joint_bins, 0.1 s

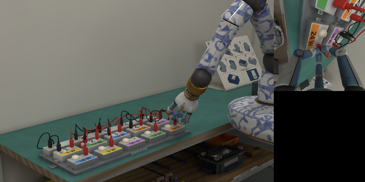R joints -98 37 -27 124 -47 32 133, 308 316 68, 60 -18 -78, 76 -19 63, 7, tips 0 -7 143, 13 6 145, -13 6 145. Torso joints 491. Base. Camera -798 1572 599, 71 -66 -24, -69 -73 -2

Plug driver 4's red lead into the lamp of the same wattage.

133 119 134 127 129 139 105 30 128 122 130 130 130 129 126 130 129 128 128 128 128
